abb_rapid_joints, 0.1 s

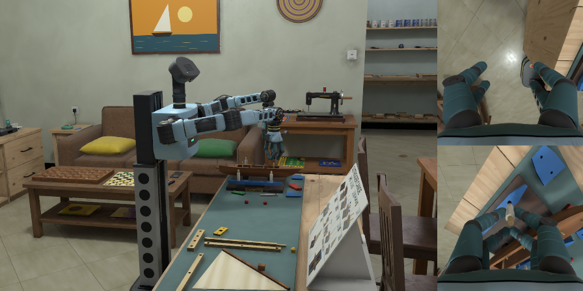R joints 100 -12 -99 51 105 -87 108, 498 105 113, 0 0 -100, 69 -72 0, 8, tips 19 -12 130, 19 12 131, -19 6 128, -19 -7 128. L joints 100 77 -86 102 -85 102 -64, 440 395 161, 0 0 -100, 1 -100 0, 74, tips 19 45 131, 19 -45 131, -19 -45 131, -19 45 131. Torso joints 610. Base. Camera 694 -2080 687, -21 95 -23, 98 21 -2
T_ROB_R: MoveAbsJ [100.3,-11.9,-99.2,51.1,105.0,-87.4,108.0], vmax, fine, tool0;
T_ROB_R: g_MoveTo 7.9;
T_ROB_R: Set_thumb [18.5,-12.1,130.4];
T_ROB_R: Set_index [18.6,12.1,130.7];
T_ROB_R: Set_middle [-18.6,5.6,128.2];
T_ROB_R: Set_ring [-18.6,-7.0,128.1];
T_ROB_L: MoveAbsJ [99.9,77.1,-86.3,102.3,-85.0,102.2,-63.7], vmax, fine, tool0;
T_ROB_L: g_MoveTo 73.6;
T_ROB_L: Set_thumb [18.8,44.9,130.8];
T_ROB_L: Set_index [18.6,-44.9,131.4];
T_ROB_L: Set_middle [-18.6,-44.8,131.2];
T_ROB_L: Set_ring [-18.6,44.7,130.9];
Set_torso [609.5];
Set_base [0.0,0.0,0.0];

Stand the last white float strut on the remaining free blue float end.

T_ROB_R: MoveAbsJ [100.1,-11.6,-99.3,51.7,104.8,-87.0,108.3], vmax, fine, tool0;
T_ROB_R: g_MoveTo 0.0;
T_ROB_R: Set_thumb [18.5,-5.1,127.8];
T_ROB_R: Set_index [18.6,0.0,126.0];
T_ROB_R: Set_middle [-18.6,0.9,126.2];
T_ROB_R: Set_ring [-18.6,-2.2,126.1];
T_ROB_L: g_MoveTo 74.4;
T_ROB_L: Set_thumb [18.8,45.4,131.6];
T_ROB_L: Set_index [18.6,-45.3,131.4];
T_ROB_L: Set_middle [-18.6,-45.4,131.1];
T_ROB_L: Set_ring [-18.6,45.1,130.9];
Set_base [0.0,0.1,0.0];
